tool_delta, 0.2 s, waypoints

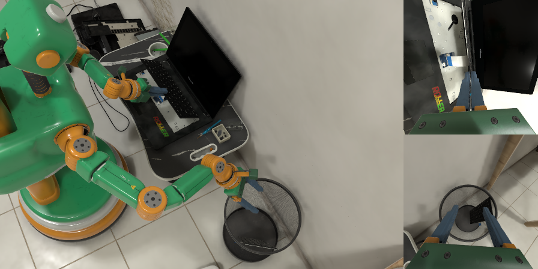R 237 1223 405, 64 75 -17, -27 2 -96, 60. L -66 1289 821, 66 65 38, 55 -76 35, 2. Camera 1649, 5 89 45, 100 -6 0

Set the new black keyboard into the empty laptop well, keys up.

R500500500 L501500500500500500498
